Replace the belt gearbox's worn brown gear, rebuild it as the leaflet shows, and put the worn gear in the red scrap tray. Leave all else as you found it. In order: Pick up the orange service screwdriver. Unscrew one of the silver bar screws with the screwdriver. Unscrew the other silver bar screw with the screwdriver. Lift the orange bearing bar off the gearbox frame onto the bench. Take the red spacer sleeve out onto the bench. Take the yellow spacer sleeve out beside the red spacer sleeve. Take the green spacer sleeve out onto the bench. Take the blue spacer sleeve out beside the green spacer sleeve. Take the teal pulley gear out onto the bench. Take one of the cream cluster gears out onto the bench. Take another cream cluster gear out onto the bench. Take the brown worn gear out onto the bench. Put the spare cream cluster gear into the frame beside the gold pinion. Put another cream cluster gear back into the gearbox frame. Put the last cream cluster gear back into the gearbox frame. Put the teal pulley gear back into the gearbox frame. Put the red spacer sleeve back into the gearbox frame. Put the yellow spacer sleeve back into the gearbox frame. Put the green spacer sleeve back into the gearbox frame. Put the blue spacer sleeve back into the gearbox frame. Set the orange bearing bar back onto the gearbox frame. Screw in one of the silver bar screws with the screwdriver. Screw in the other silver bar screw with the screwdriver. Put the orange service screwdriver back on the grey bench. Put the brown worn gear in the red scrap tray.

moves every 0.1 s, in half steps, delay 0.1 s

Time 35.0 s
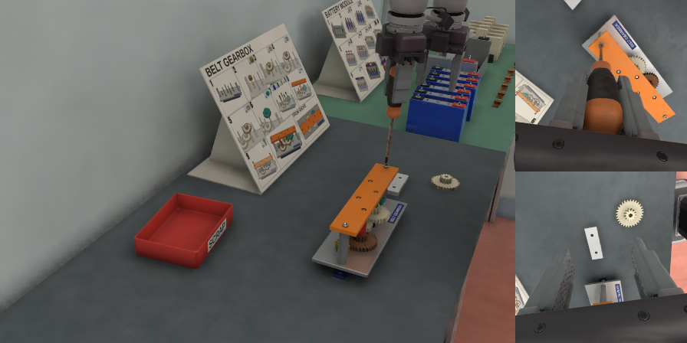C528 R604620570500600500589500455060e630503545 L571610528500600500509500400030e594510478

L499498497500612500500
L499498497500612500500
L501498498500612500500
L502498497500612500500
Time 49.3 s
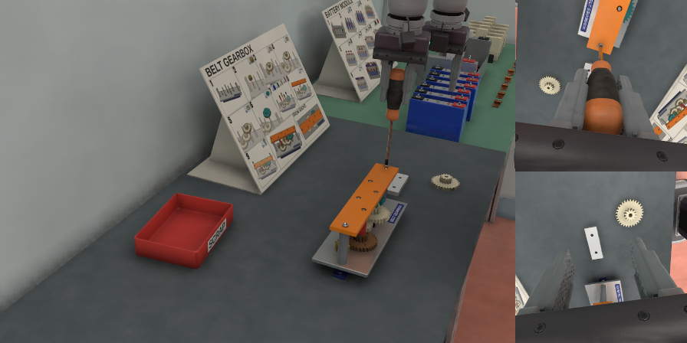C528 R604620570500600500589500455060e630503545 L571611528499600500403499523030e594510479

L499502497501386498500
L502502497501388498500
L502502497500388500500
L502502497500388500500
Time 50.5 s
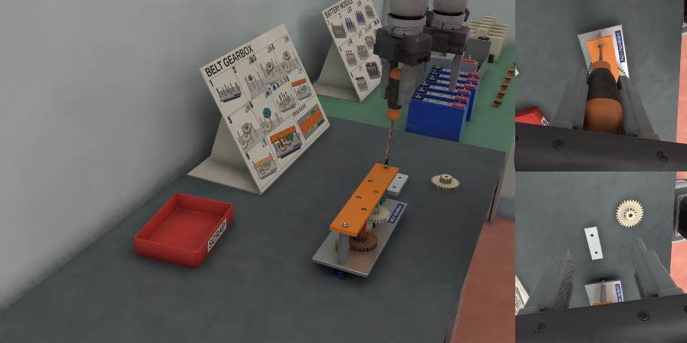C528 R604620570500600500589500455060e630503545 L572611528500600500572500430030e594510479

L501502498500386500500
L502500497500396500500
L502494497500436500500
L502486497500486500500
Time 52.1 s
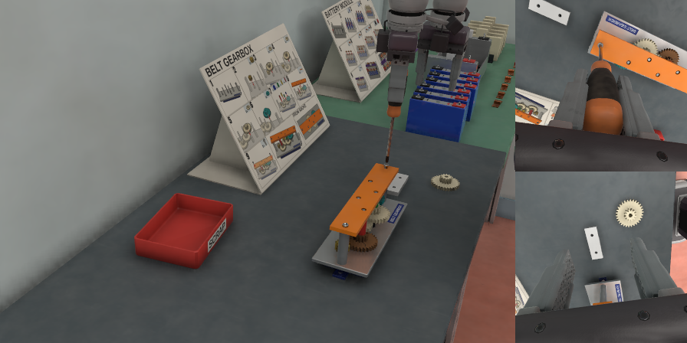C528 R604620570500600500589500455060e630503545 L572610528500600500466500406030e594510478

L499498497500610500500
L499498497500610500500
L499498497500612500500
L501498498500612500500
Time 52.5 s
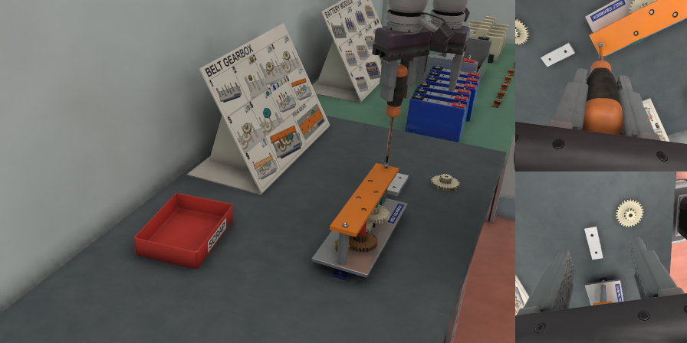C528 R604620570500600500589500455060e630503545 L571610528500600500406500465030e594510478

L501496498500610500500
L501496498500610500500
L501498498500612500500
L501500498500614500500
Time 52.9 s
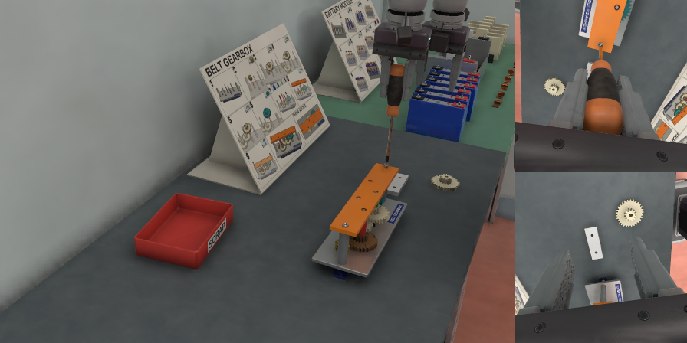C528 R604620570500600500589500455060e630503545 L571609528500600500413500549030e594510478

L501500498500612500500
L501498498503602499500
L502498497503564499500
L501498496500522500500
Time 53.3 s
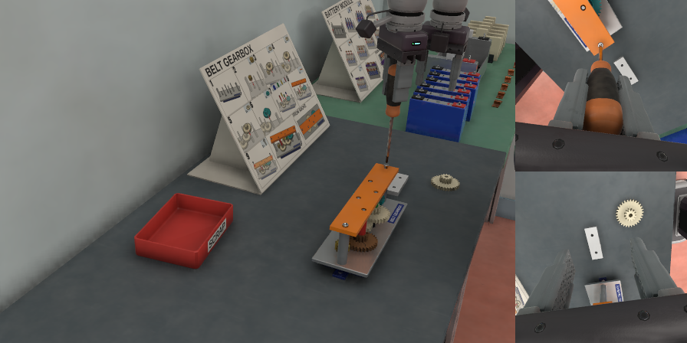C528 R604620570500600500589500455060e630503545 L571610529500600500478500598030e594510478

hold
hold
L501500498
L501502498
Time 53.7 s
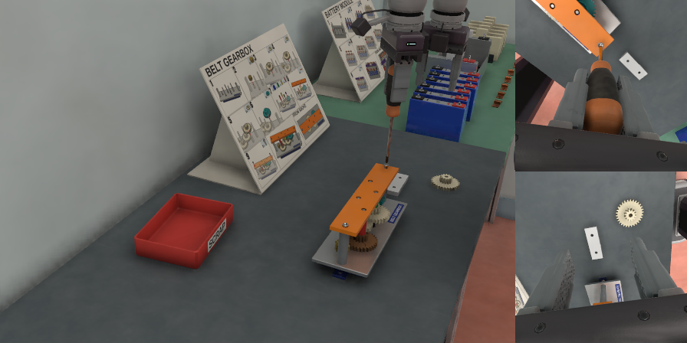C528 R604620570500600500589500455060e630503545 L571610528500600500488500599030e594510478

L502506497
L502510497500492500500
L502506497500452500500
L501502496500410500500
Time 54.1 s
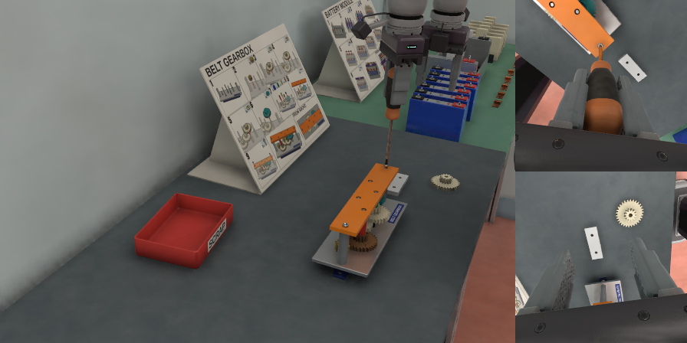C528 R604620570500600500589500455060e630503545 L571611528500600500480500598030e594510479

L501502496500390500500
L501502496500388500500
L502502497500388500500
L502502497500386500500
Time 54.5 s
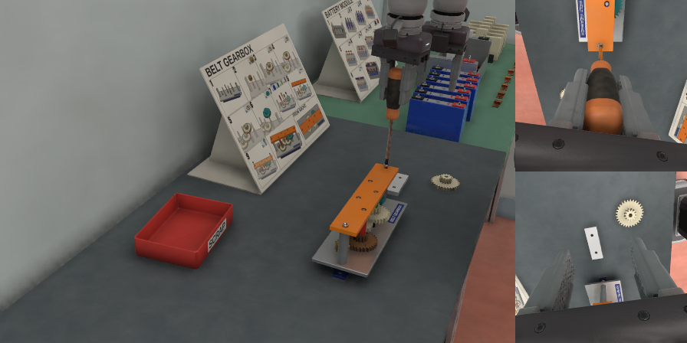C528 R604620570500600500589500455060e630503545 L571611528500600500415500553030e594510479

L501502496501386498500
L501502496501388498500
L502502497500388500500
L502502497500386500500
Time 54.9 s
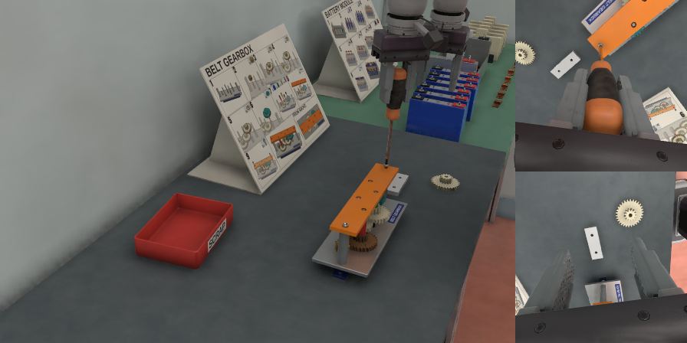C528 R604620570500600500589500455060e630503545 L571611528500600500405500469030e594510479

L502502497502386501500
L502502497502386501500
L502502497503388499500
L501502498501388498500
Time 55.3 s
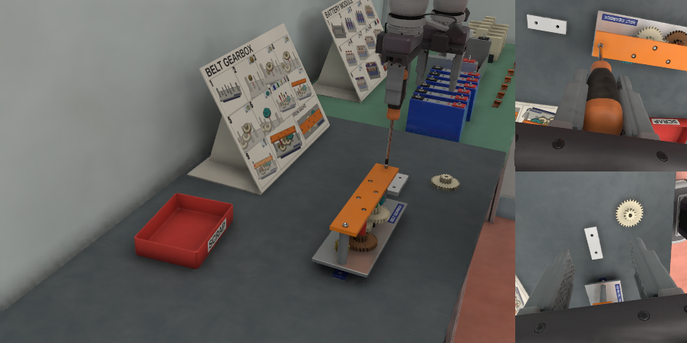C528 R604620570500600500589500455060e630503545 L572611528500600500462500407030e594510479

L501502498500388500500
L502502497500388500500
L502502497502386501500
L502502497502386501500
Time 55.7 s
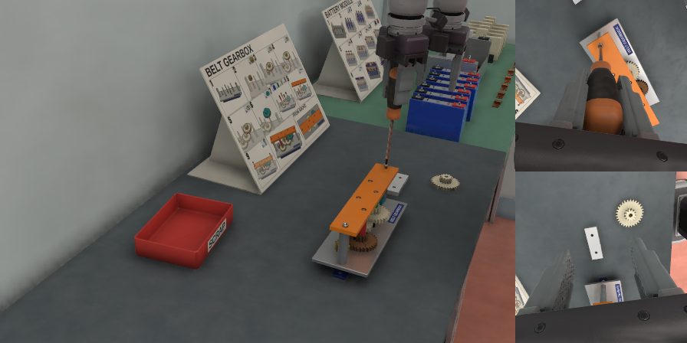C528 R604620570500600500589500455060e630503545 L572611528500600500546500411030e594510479

L502502497500388500500
L501502498500388500500
L501502498500388500500
L499502497502394501500
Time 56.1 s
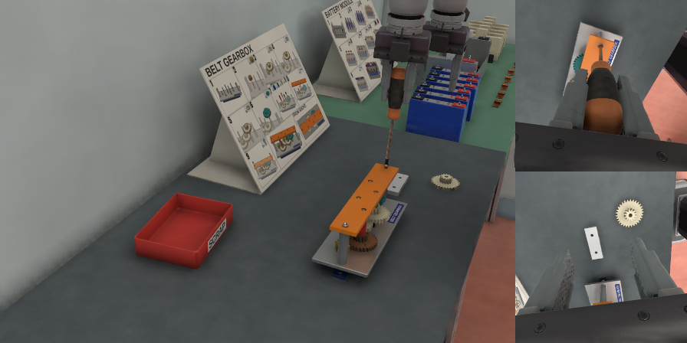C528 R604620570500600500589500455060e630503545 L572611528500600500597500477030e594510479

L501502496502434501500
hold
L502502497500496500500
hold
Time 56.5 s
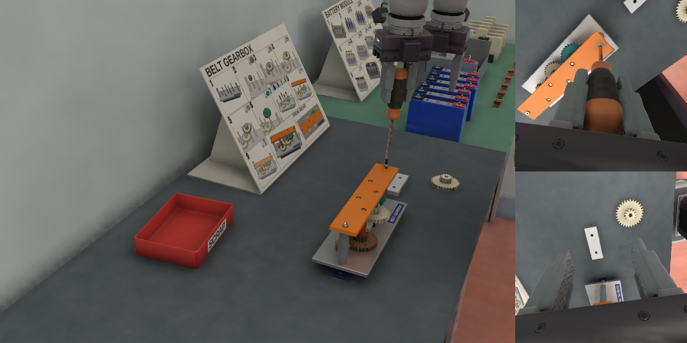C528 R604620570500600500589500455060e630503545 L572611528500600500599500517030e594510479

L501500498
L501492496
L501484496
L502478497
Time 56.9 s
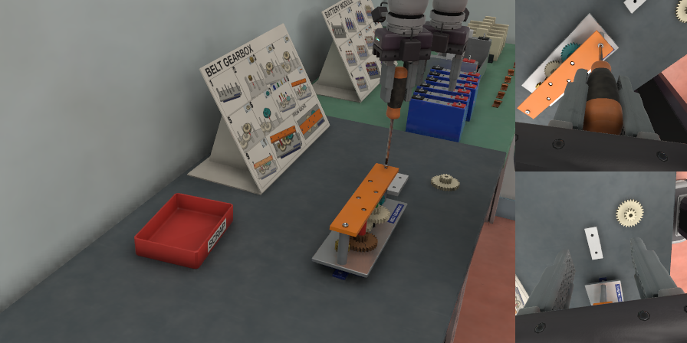C528 R604620570500600500589500455060e630503545 L572610528500600500598500517030e594510478

L502478494500508500500
L492486480500544500500
L483494464500584500500
L479496457500602500500
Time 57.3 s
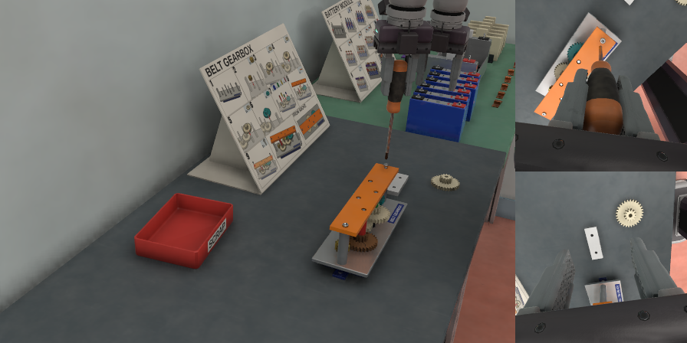C528 R604620570500600500589500455060e630503545 L570607526500600500600500493030e594508476

L478498451500608500500
L479496452500608500500
L478496454499610502500
L478498454499610502500
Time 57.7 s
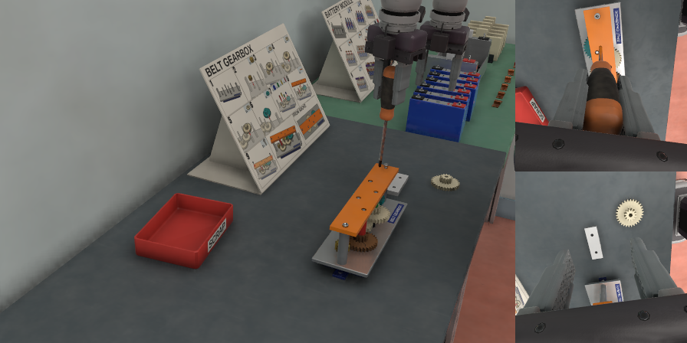C528 R604620570500600500589500455060e630503545 L565607516500600501562501422030e593505470

L478496454498610499500
L478496454498610499500
L480498455499610502500
L480496455499610502500
